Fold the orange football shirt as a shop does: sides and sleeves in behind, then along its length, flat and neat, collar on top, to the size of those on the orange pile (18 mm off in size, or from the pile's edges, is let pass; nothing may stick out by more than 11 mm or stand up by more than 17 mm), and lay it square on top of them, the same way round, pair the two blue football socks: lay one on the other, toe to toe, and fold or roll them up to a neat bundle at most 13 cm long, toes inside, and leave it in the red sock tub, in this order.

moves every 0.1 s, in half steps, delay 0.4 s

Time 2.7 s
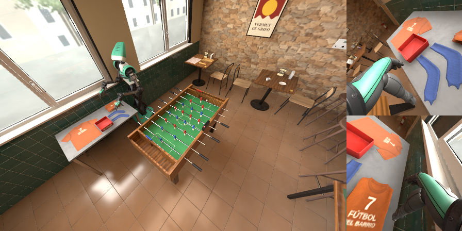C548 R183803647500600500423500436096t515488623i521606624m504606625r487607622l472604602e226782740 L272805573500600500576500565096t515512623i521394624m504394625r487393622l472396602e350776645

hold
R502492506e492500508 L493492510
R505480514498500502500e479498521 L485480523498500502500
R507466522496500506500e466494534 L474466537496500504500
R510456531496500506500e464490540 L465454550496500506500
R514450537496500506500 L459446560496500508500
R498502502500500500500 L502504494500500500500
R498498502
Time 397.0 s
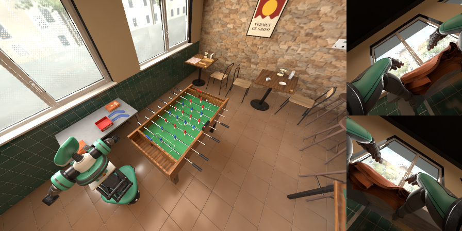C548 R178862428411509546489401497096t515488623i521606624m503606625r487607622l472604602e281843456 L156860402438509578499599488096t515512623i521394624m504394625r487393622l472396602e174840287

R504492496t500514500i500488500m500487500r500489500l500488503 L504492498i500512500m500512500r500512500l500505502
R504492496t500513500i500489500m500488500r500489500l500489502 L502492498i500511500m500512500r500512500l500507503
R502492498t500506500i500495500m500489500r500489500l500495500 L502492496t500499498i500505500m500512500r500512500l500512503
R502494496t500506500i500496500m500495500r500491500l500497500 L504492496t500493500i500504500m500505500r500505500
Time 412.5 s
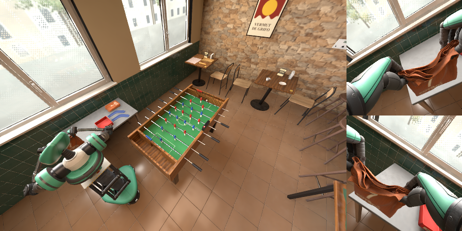C548 R182785434471596495417478551002t515532626i519551626m505550627r487547621l472549609e281790456 L159783403496596529575522438000t514458624i523445627m504457623r487453622l473451609e169787299

hold
hold
R500498500e496508492
Re485534471
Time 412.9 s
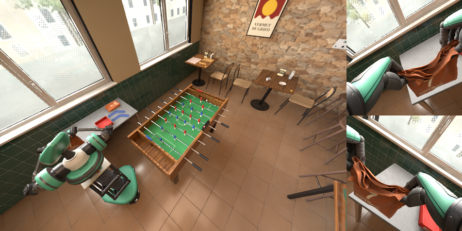C548 R182785434471596495417478551002t515532626i519551626m505550627r487547621l472549609e281790456 L159783403496596529575522438000t514458624i523445627m504457623r487453622l473451609e169787299

Re476554451 L500500500
Re471560438
R500500498e469556434
Re468550428
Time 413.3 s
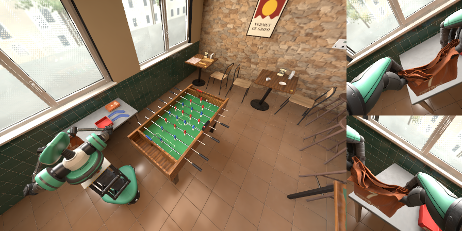C548 R182785434471596495417478551002t515532626i519551626m505550627r487547621l472549609e280793453 L159783403496596529575522438000t514458624i523445627m504457623r487453622l473451609e170787299

Re466544424
Rt502531488i500485493e466538422
Rt502529490i500486494e466532422
R500500500e477518445
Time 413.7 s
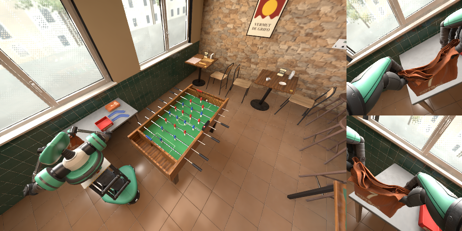C548 R182785434471596495417478551002t515532626i519551626m505550627r487547621l472549609e274805439 L159783403496596529575522438000t514458624i523445627m504457623r487453622l473451609e170787299

Re491506478
hold
hold
hold
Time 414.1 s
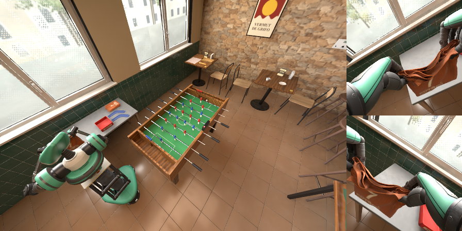C548 R182785434471596495417478551003t515532626i520551625m505550627r487547621l472549609e267812424 L159783403496596529575522438000t514458624i523445627m504457623r487453622l473451609e170787299

hold
L500498500e513526515
Le530552534
Le542564544
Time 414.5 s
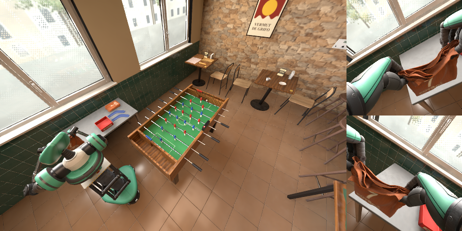C548 R182785434471596495417478551002t515533626i517551625m505550627r487547621l472549609e267812424 L159783403496596529575522438000t514458624i523445627m504457623r487453622l473451609e170787299

L500498500e546560546
L500498500500500502500e551556551
Le555552553
Le559546555
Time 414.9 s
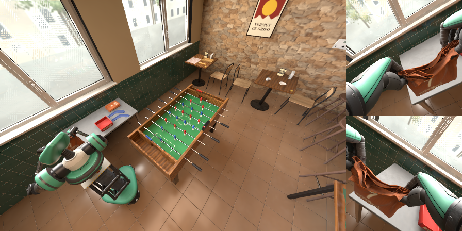C548 R182785434471596495417478551002t515533626i517551625m505550627r487547621l472549609e267812424 L159783403496596529575522438000t514458624i523445627m504457623r487453622l473451609e173792303

Le555536553
L500498500
hold
hold
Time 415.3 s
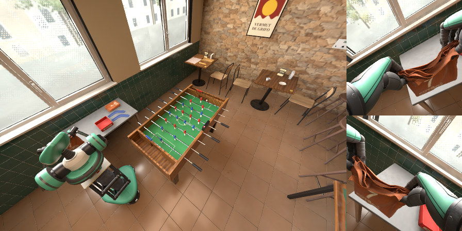C548 R182785434471596495417478551002t515533626i517551625m505550627r487547621l472549609e267812424 L159783403496596529575522438000t514458624i523445627m504457623r487453622l473451609e187807316

hold
hold
hold
hold
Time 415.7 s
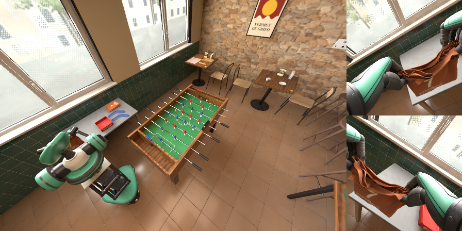C548 R182785434471596495417478551002t515533626i517551625m505550627r487547621l472549609e267812424 L159783403496596529575522438000t514458624i523445627m504457623r487453622l473451609e190809320

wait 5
L500500500 B497500498
B491501493
B482503485
B472505477
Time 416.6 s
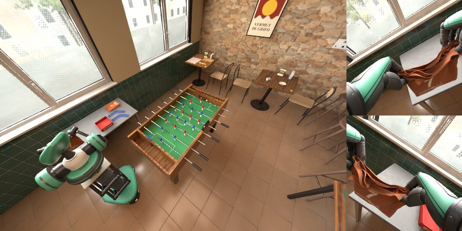C548 R182785434471596495417478551002t515533626i517551625m505550627r487547621l472549609e267812424 L159783403496596529575522438000t514458624i523445627m504457623r487453622l473451609e190809320

B462507470
B455508464
B448509458
B443510453
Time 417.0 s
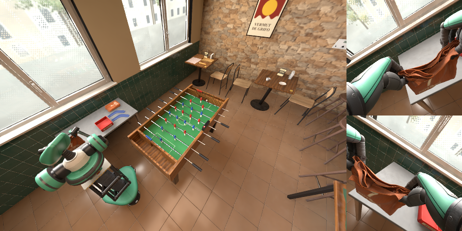C548 R187786434471596496419478554002t515533626i517551625m505550627r487547621l472549609e271812421 L164784403497596529573522435000t514458624i523445627m504457623r487453622l473451609e192809319

B438512450
B435513447
B432513445
B431514443
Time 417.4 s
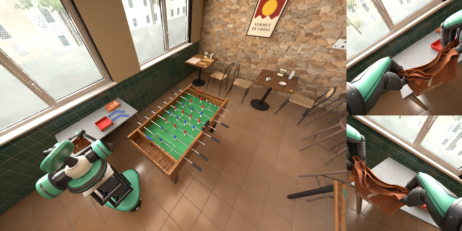C548 R216785426471596500426478564002t515533626i517551625m505550627r487547621l472549609e299812402 L189783399500596529564522426000t514458624i523445627m504457623r487453622l473451609e206809312

B431514444
B433513445
B436512448
B440511451
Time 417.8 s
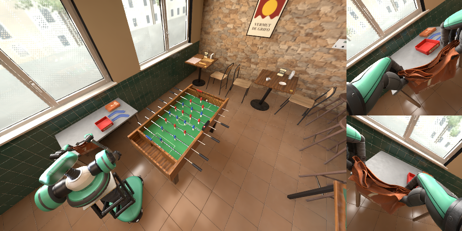C548 R250785412471596504438478575002t515533626i517551625m505550627r487547621l472549609e327812375 L218783389505596529551522417000t514458624i523445627m504457623r487453622l473451609e221809301

B445510456
B452509461
B459507467
B467505473
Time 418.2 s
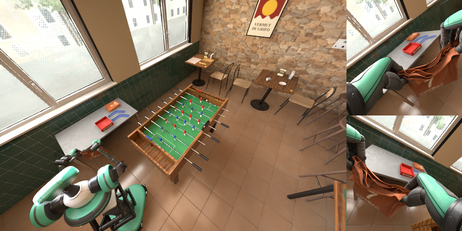C548 R279785393472596509450477584002t514533626i517551625m505550627r487547621l472549609e350812345 L245783376509596528538522410000t514458624i523445627m504457623r487453622l473451609e233809288

B476504480
B486503488
B494501495
B498497496
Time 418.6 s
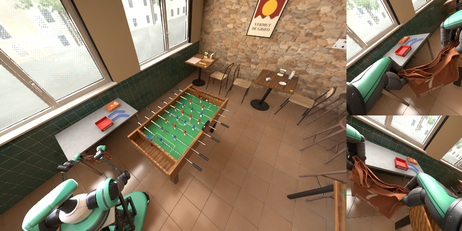C548 R296785378473596512459477588002t514533626i517551625m505550627r487547621l472549609e362812323 L260783365512596527528523407000t514458624i523445627m504457623r487453622l473451609e240809279

B498494492
B496490486
B493486481
B490481475
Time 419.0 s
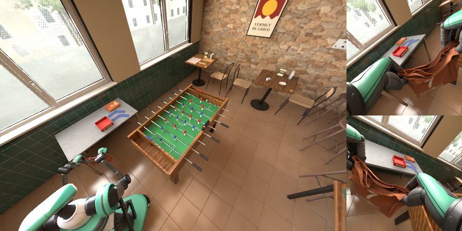C548 R300785376474596513462478590002t514533626i517551625m505550627r487547621l472549609e364812318 L264783363513596526526522406000t514458624i523445627m504457623r487453622l473451609e242809277

B488478469
B486475464
B485472460
B483468455
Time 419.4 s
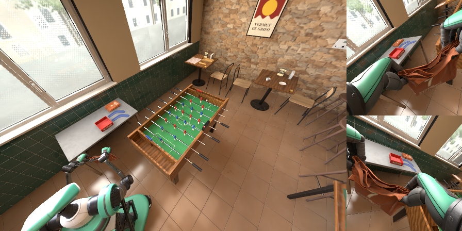C548 R313785376475596514466478592002t514533626i517551625m505550627r487547621l472549609e374812316 L276783365515596525521522405000t514458624i523445627m504457623r487453622l473451609e250809281

B481465451
B479463447
B478460443
B477458439
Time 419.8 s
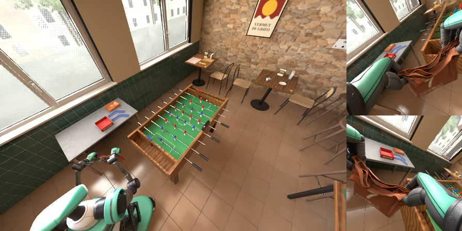C548 R341785375476596517478478595002t514533626i517551625m505550627r487547621l472549609e395812307 L303783368518596524509522403000t514458624i523445627m504457623r487453622l473451609e267809287

B476456437
B475455435
B473453433
B473452431
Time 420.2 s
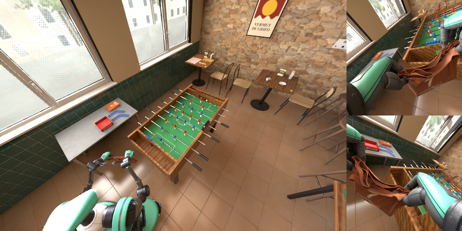C548 R380785366479596521494478597002t514533626i517551625m505550627r487547621l472549609e422812290 L342783366521596520493522403000t514458624i523445627m504457623r487453622l473451609e292809293

B472451430
B472451430
B472451430
B473452430
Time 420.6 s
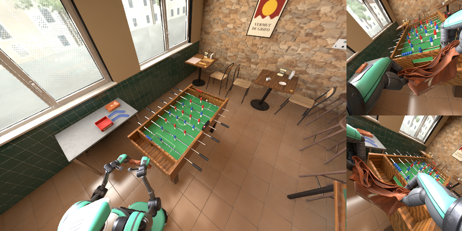C548 R424785348484596524513478597002t514533626i517551625m505550627r487547621l472549609e449812265 L386783356525596516474522406000t514458624i523445627m504457623r487453622l473451609e323809293

B473452430
B473453432
B474454434
B475455436
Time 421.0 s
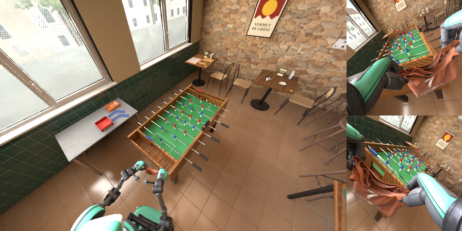C548 R461785323488596527531478593002t514533626i517551625m505550627r487547621l472549609e468812242 L425783338527596511457522412000t514458624i523445627m504457623r487453622l473451609e347809289

B476457438
B477459442
B479462445
Rt503531488i503484494 B481464449
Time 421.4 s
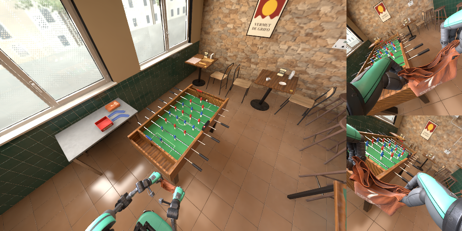C548 R498785285495596529551478583002t514533626i517551625m505550627r487547621l472549609e488812200 L467783307529596505438522424000t514458624i523444627m504457623r487453622l473451609e384809276

Rt503529490i503485495 B482467453
Rt503531488i503484493 B484470458
Rt503529490i502486495 B486474462
B488477467
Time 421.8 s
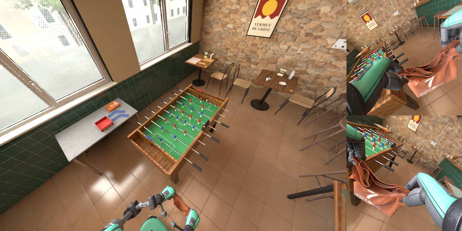C548 R520785252500596529564478574002t514533626i517551625m505550627r487547621l472549609e496812169 L492783279529596500427522436000t514458624i523444627m504457623r487453622l473451609e405809262

B490480472
B492484478
B494488483
B496492489
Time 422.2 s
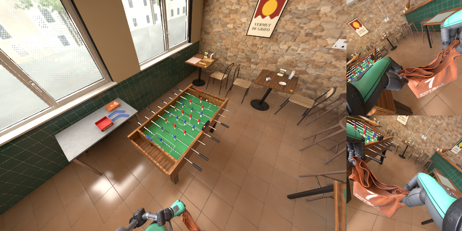C548 R531785227503596529572478566002t515532627i522549625m505550627r487547622l472549609e498812148 L507783257529596497420522445000t514458624i523444627m504457623r487453622l473451609e419809250

B498496495
B500499499
B504499500
B507497501
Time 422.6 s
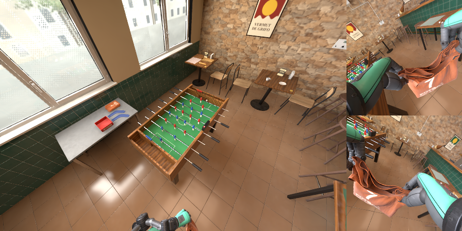C548 R536785215504596529575478562002t515532627i522549625m505550627r487547622l472549609e498812139 L513783247529596495417522449000t514458624i523444627m504457623r487453622l473451609e424809245

B511495502
B514493502
B517491502
B520490503
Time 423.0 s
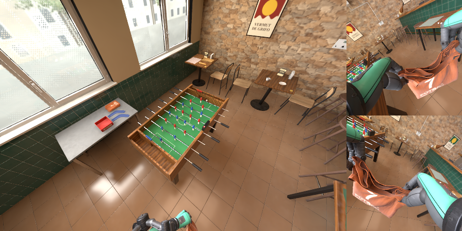C548 R537785215505596529575478562002t515532627i522549625m505550627r487547622l472549609e500812138 L514783247529596495417522449000t514458624i523444627m504457623r487453622l473451609e426809244

B523489503
B526488504
B528487504
B531485504
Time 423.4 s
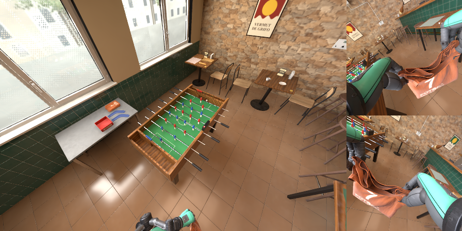C548 R544785217505596529575478562002t515532627i522549625m505550627r487547622l472549609e508812140 L522783248529596495417522448000t514458624i523444627m504457623r487453622l473451609e433809246

B533484504
B536483505
B538482506
B540481506
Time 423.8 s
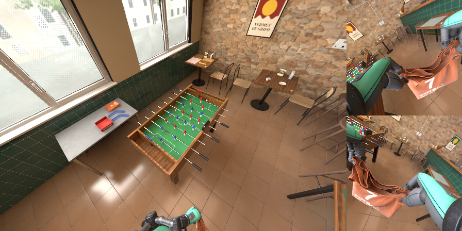C548 R555785221504596529574478563002t515532627i522549625m505550627r487547622l472549609e517812142 L532783252529596495418522448000t514458624i523444627m504457623r487453622l473451609e442809247

B541481506
B542480506
B543479506
B544479506
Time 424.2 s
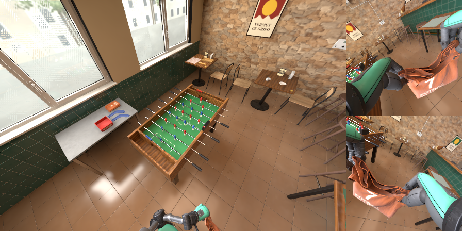C548 R571785226504596529573478564002t515532627i522549625m505550627r487547622l472549609e534812146 L547783256529596496419522446000t514458624i523444627m504457623r487453622l473451609e457809251

B545479506
B546479506
B546478506
B545478506
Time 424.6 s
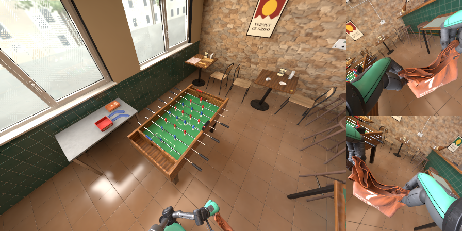C548 R592785233503596529572478566002t515532627i522549625m505550627r487547622l472549609e559812153 L568783263529596496420522445000t514458624i523444627m504457623r487453622l473451609e480809256

B544479507
B544479506
B544479506
B542480506
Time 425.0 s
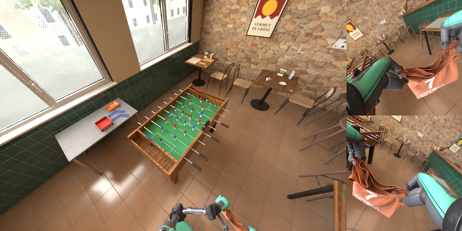C548 R612785240503596529571478567002t515532627i522549625m505550627r487547622l472549609e580812160 L588783270529596497421522443000t514458624i523444627m504457623r487453622l473451609e499809261

B541481506
B539482505
B538482505
B535483505
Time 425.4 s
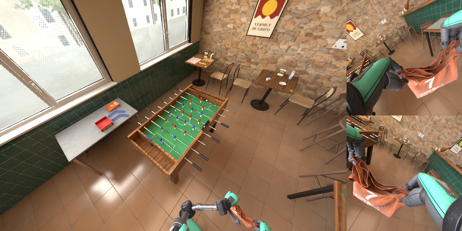C548 R631785247502596529570478568002t515532627i522549625m505550627r487547622l472549609e601812167 L606783276529596497422522442000t514458624i523444627m504457623r487453622l473451609e518809266

B533484505
B531486504
B528487504
B525488504
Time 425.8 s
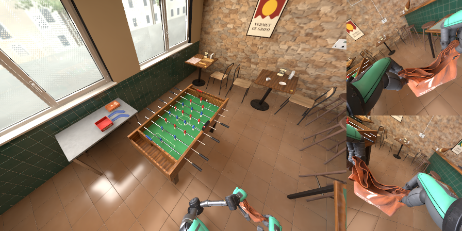C548 R645785253502596529569478569002t515532627i522549625m505550627r487547622l472549609e614812171 L620783282529596498423522441000t514458624i523444627m504457623r487453622l473451609e530809270

B522489503
B520490502
B516492502
B513494502
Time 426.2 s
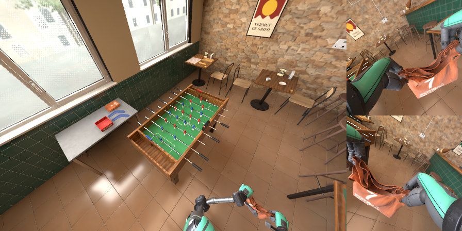C548 R660785259501596529568478570002t515532627i522549625m505550627r487547622l472549609e631812177 L634783287529596498423522440000t514458624i523444627m504457623r487453622l473451609e546809274

B510496502
B507497501
hold
B501499500
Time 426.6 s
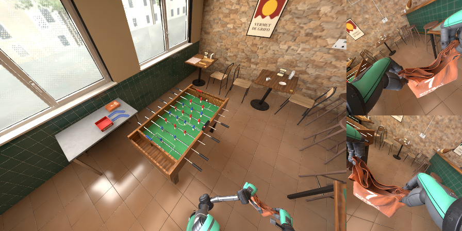C548 R667785261501596529567478571002t515532627i522549625m505550627r487547622l472549609e638812180 L640783290529596498424522439000t514458624i523444627m504457623r487453622l473451609e552809276

B502500500
B505500501
B508501501
B510501501
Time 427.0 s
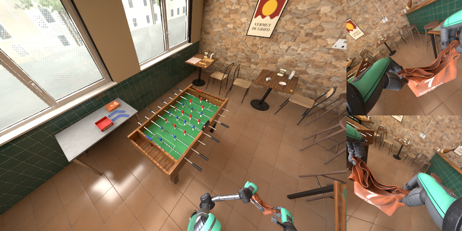C548 R669785262501596529567478571002t515532627i522549625m505550627r487547622l472549609e641812181 L642783291529596498424522439000t514458624i523444627m504457623r487453622l473451609e555809277

B512501501
B514500501
B516500502
B518501502
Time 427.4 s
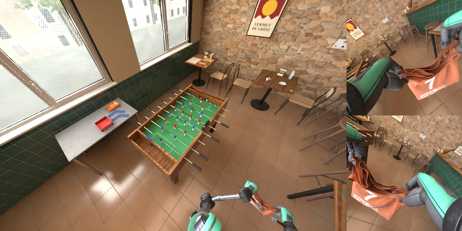C548 R670785265501596529567478571002t515532627i522549625m505550627r487547622l472549609e643812183 L644783293529596499424522439000t514458624i523444627m504457623r487453622l473451609e556809279

B520501502
B522501502
B524501503
B527501503
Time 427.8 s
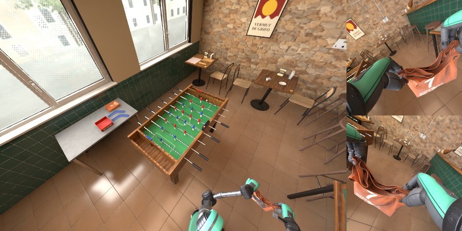C548 R675785270501596529567478571002t515532627i522549625m505550627r487547622l472549609e648812188 L648783298529596499424522438000t514458624i523444627m504457623r487453622l473451609e561809284

B529501503
B530502503
B531502503
B533502503
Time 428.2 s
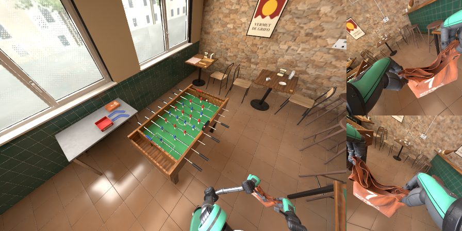C548 R681785278501596529566478572002t515532627i522549625m505550627r487547622l472549609e655812196 L654783306529596499425522438000t514458624i523444627m504457623r487453622l473451609e567809291

B535502503
B537502504
B538501504
B539501504
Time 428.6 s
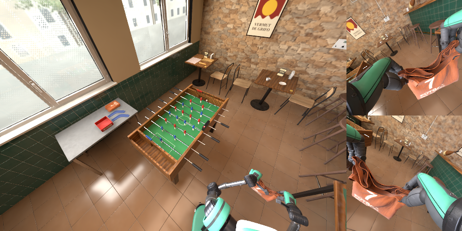C548 R690785289500596529565478572002t515532627i522549625m505550627r487547622l472549609e664812207 L663783317529596499425522437000t514458624i523444627m504457623r487453622l473451609e576809301

B540502504
B541503504
B542502504
B543502504
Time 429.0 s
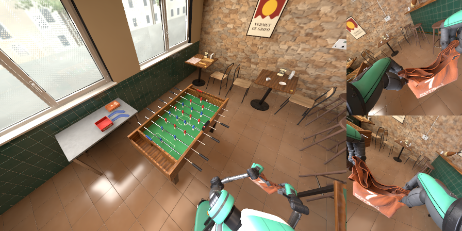C548 R700785302500596529565478573002t515532627i522549625m505550627r487547622l472549609e676812219 L673783329529596499426522436000t514458624i523444627m504457623r487453622l473451609e586809313

B544502505
B545502505
B545502504
B546502504
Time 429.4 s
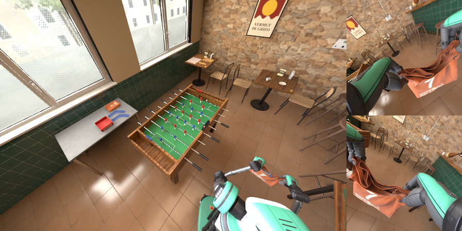C548 R710785315500596529564478574002t515532627i522549625m505550627r487547621l472549609e685812230 L682783342529596500427522436000t514458624i523444627m504457623r487453622l473451609e594809323

B546503505
B546503505
B546502504
B546502504
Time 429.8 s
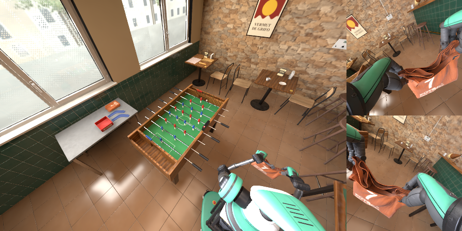C548 R723785332499596529563478575002t515532627i522549625m505550627r487547621l472549609e701812249 L695783359529596500428522435000t514458624i523444627m504457623r487453622l473451609e609809340

B546502505
B546502505
B545502505
B544503504
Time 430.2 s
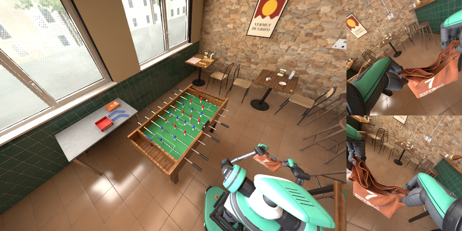C548 R735785349499596529562478576002t515532627i522549625m505550627r487547621l472549609e714812266 L707783375529596501429522434000t514458624i523444627m504457623r487453622l473451609e620809355

B544503504
B544502504
B543502505
B541502505
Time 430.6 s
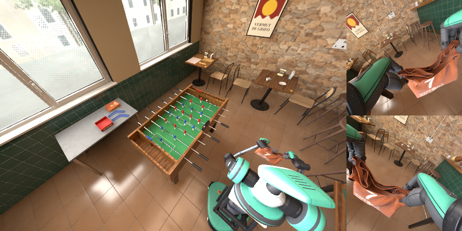C548 R746785365498596529561478576002t515532627i522549625m505550627r487547621l472549609e726812282 L718783391529596501430522433000t514458624i523444627m504457623r487453622l473451609e632809370

B540502504
B539502504
B538502504
B537502504
